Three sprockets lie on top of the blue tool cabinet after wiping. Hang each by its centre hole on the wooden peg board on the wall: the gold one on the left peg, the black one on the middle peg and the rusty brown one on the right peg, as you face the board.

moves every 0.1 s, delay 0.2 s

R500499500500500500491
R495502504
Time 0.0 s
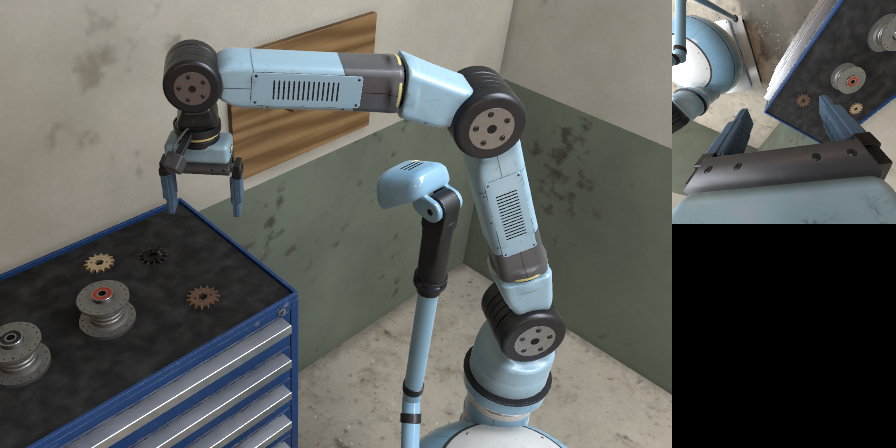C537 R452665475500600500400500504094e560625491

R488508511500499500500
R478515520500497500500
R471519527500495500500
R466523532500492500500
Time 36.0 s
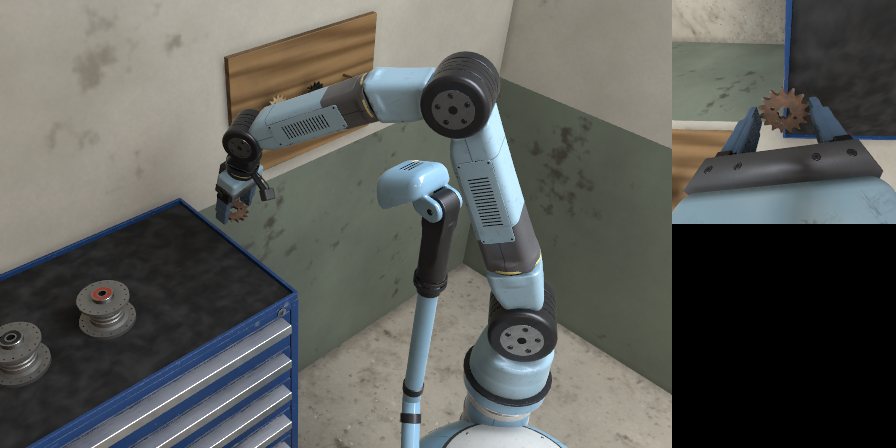C537 R451728564479595524441507420068e556627510

R527488547511503510500
R529489545511503510500
R532488543510502510500
R534488542510502510500
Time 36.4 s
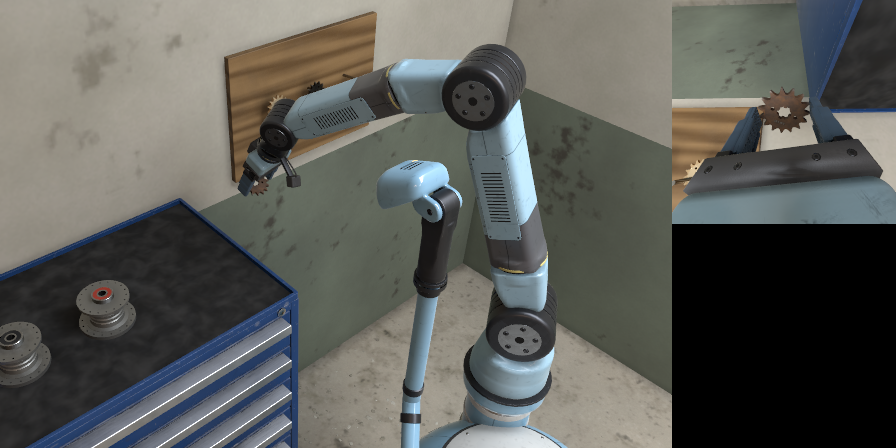C537 R462723586466586539436509424068e565623511

R536487541510502510500
R536487539510502510500
R538488538509502511500
R538488537509502511500
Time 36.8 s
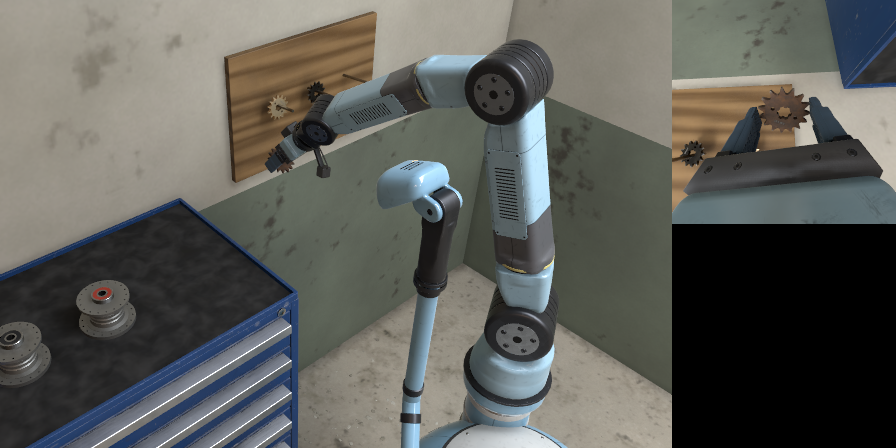C537 R476718604455573551433510427068e575621511

R538487536509502510500
R536487534509502510500
R538488535508502510500
R539488536508501510500
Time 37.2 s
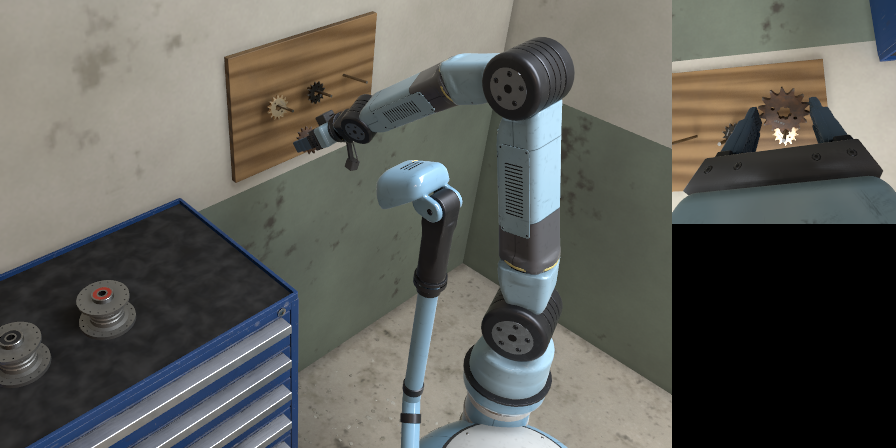C537 R492714620446558561429508430068e583620512

R539487537509501511500
R538487537509501511500
R538487538509501511500
R537486538509500512500
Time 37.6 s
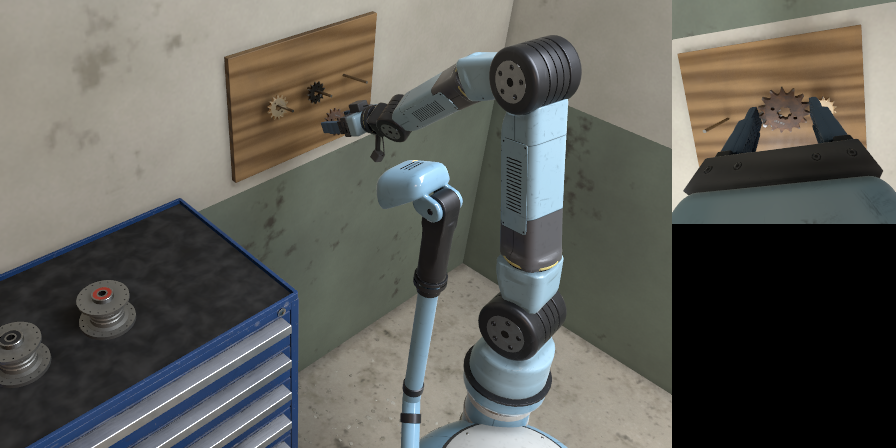C537 R509709636439540568427505432068e586620516

R535487540509500511500e489507526
R534488541508500510500
R528490539506500507500
R524491538504500505500
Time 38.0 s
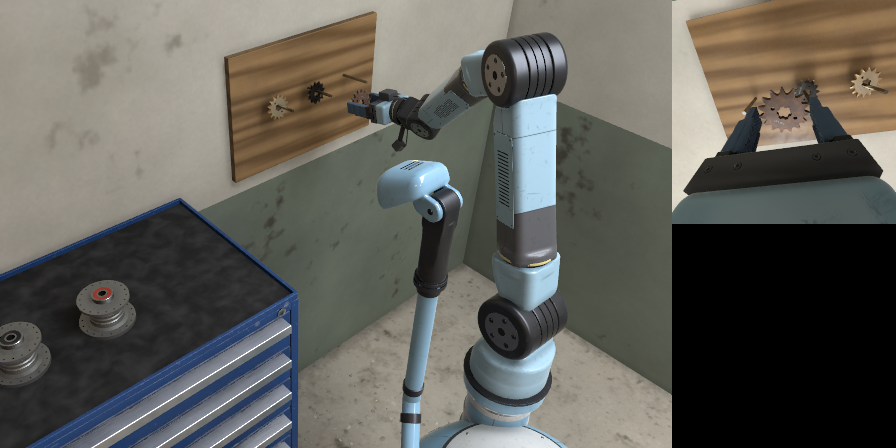C537 R524704654434521572426502432068e584622525

R514493532
R507496525
R501497513
R500498505
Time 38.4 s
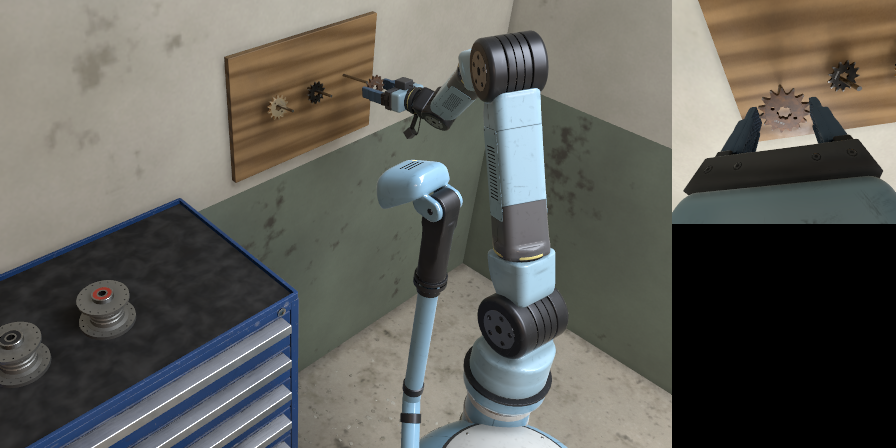C537 R533701669433514573427500432068e581626537

hold
hold
R496499503
R491500508
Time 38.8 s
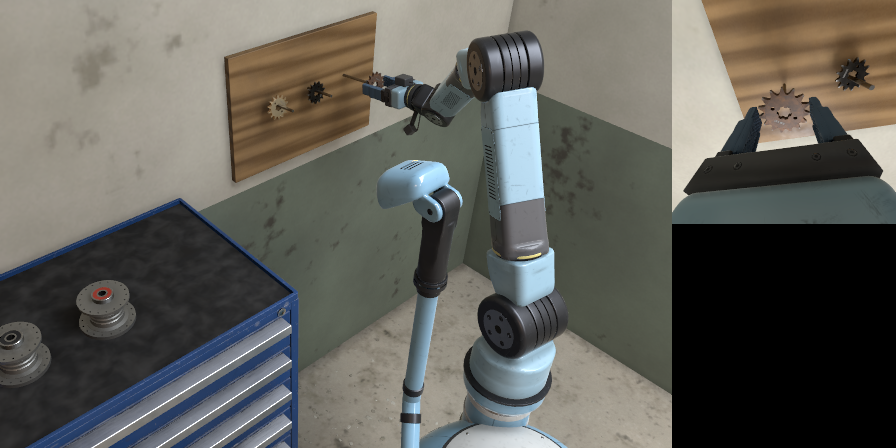C537 R533701672433514573426500432068e580627540

R489501510
R490501510
R491501509
R491500510501501501500
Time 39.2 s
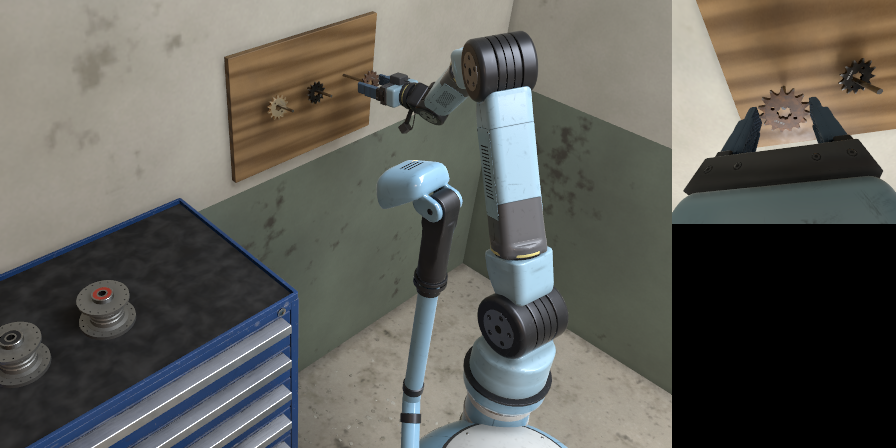C537 R529702675433514573426500432068e578628542

R488500512
R486502515500500500500
R485501516
R486503516
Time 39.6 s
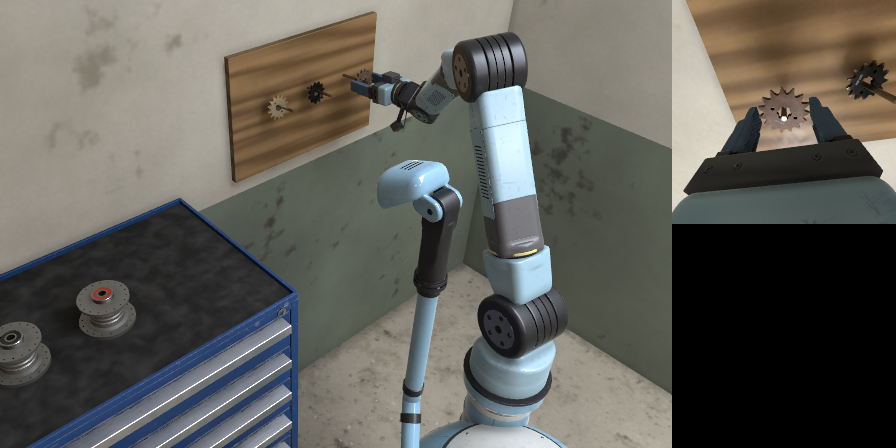C537 R524703680433513573426500433068e575630546

R488503513
R491503509
R495501504
hold
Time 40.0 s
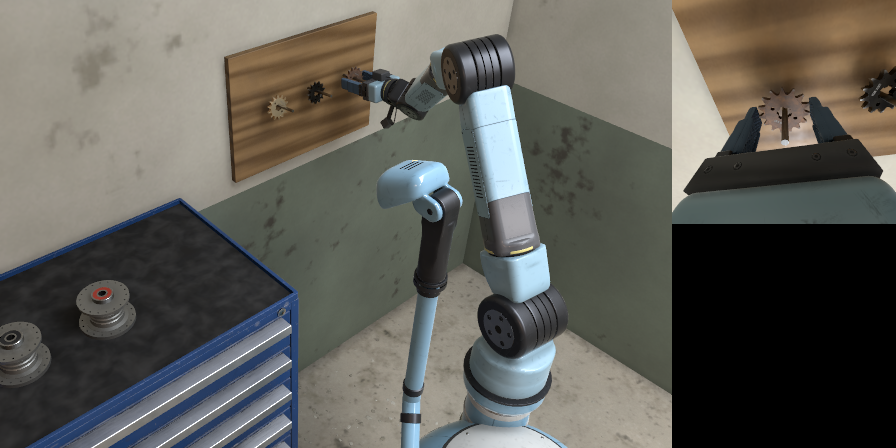C537 R519705687433513573426500433068e571634552

hold
R500499499500500500526
hold
hold
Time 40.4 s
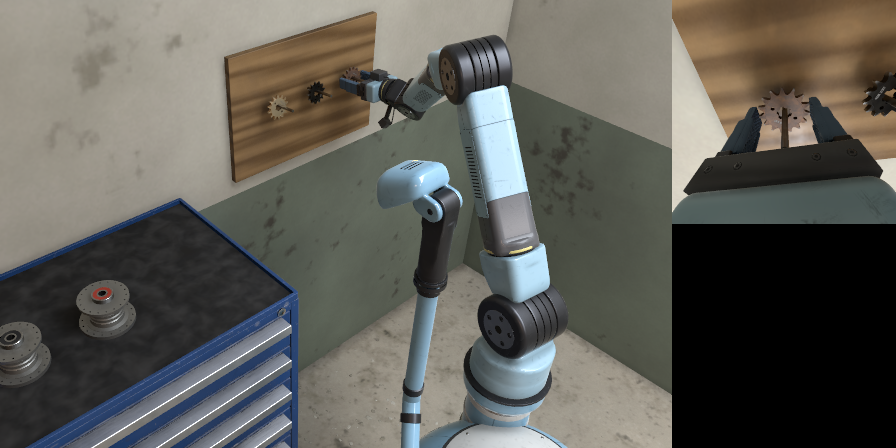C537 R518705688433513573426500433068e570635553

R500499499
hold
hold
R501498498
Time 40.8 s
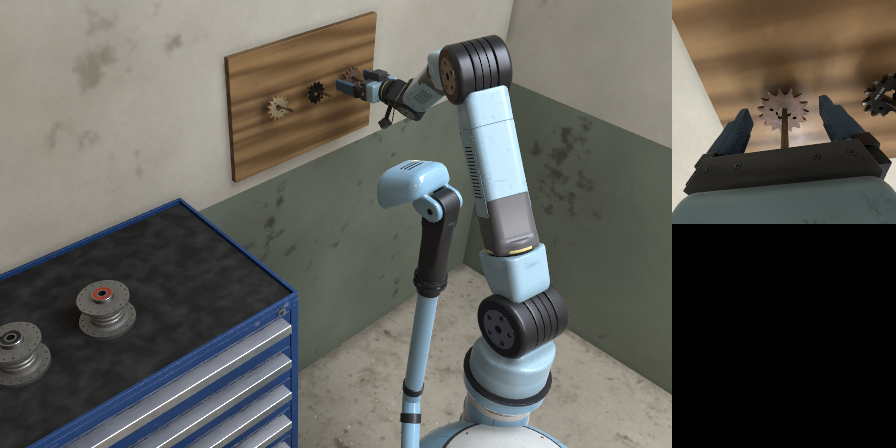C537 R518705688433513573426500433094e570635553

R507497492
R514495484
R523493474
R530492466
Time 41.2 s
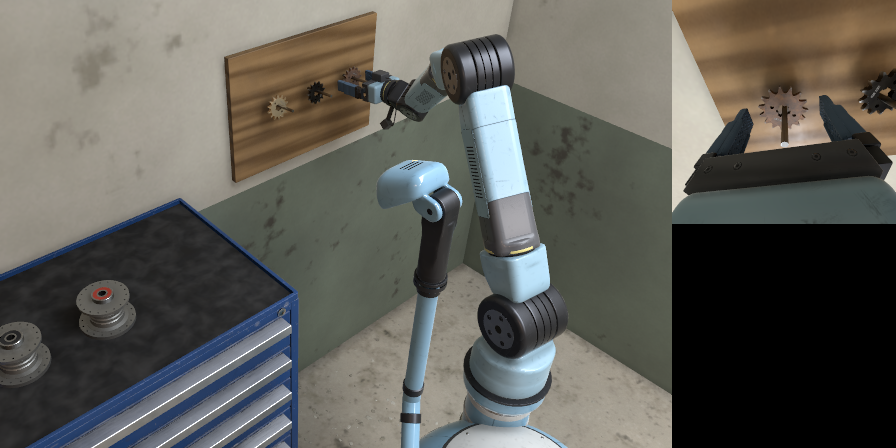C537 R520705685433513573426500433094e571634552

R534491461
R534492461
R531492465
R527493470
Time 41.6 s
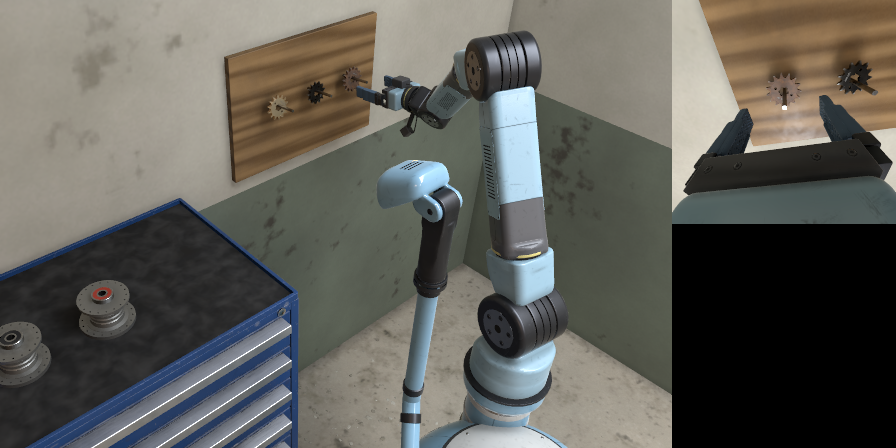C537 R533702671433513574426500433094e579627542

R520495478
R513496485
R506498492
hold
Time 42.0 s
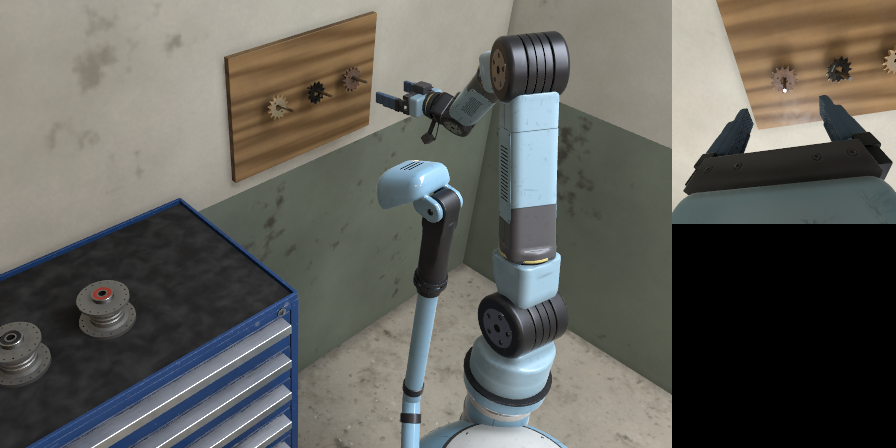C537 R544700659433513573426500433094e588623531

hold
hold
hold
hold
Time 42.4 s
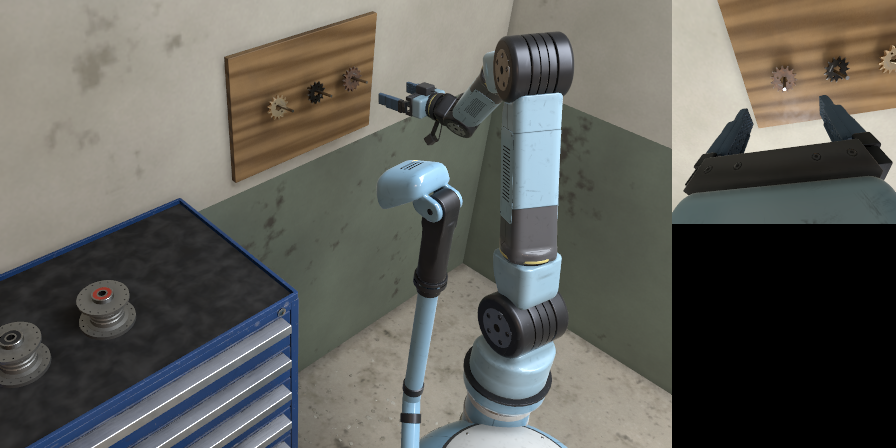C537 R545700658433513573426500433094e589622529

hold
hold
hold
hold
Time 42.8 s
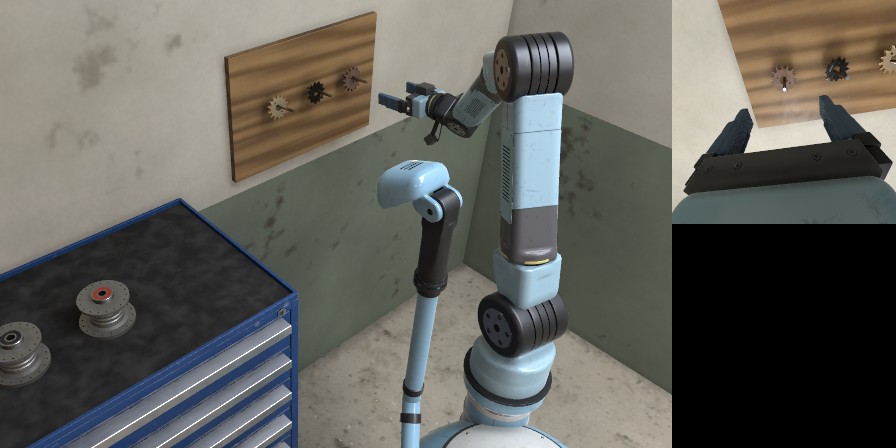C537 R545700658433513573426500433094e589622529

hold
hold
hold
hold
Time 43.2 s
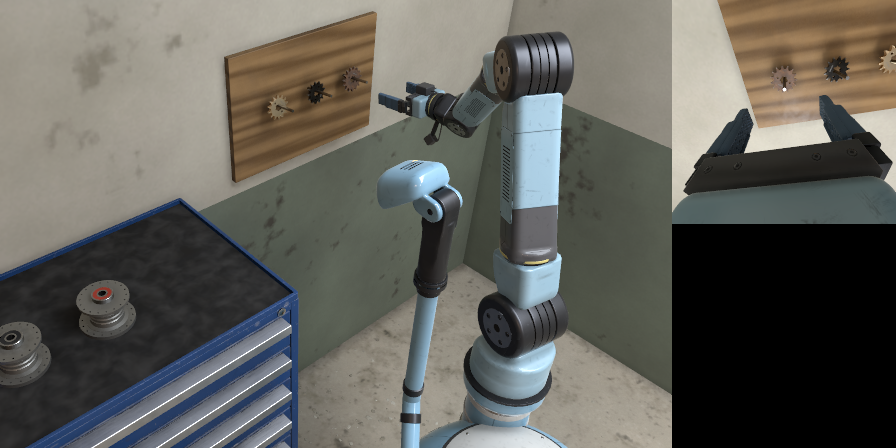C537 R545700658433513573426500433094e589622529

hold
hold
hold
hold
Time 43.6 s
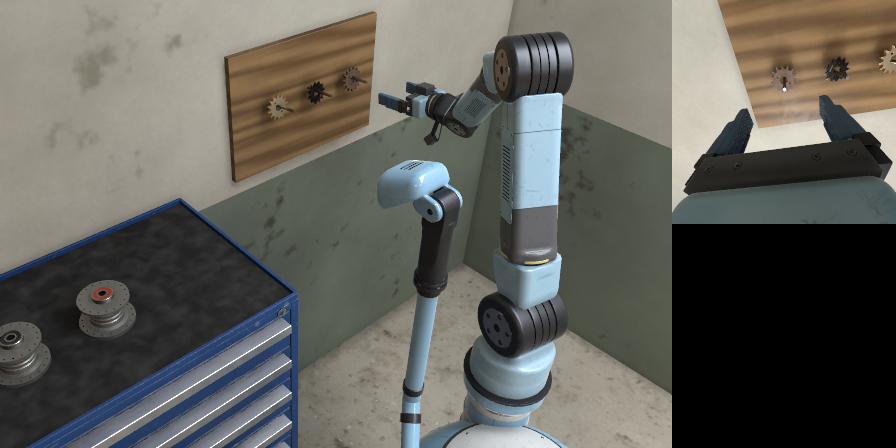C537 R545700658433513573426500433094e589622529

done
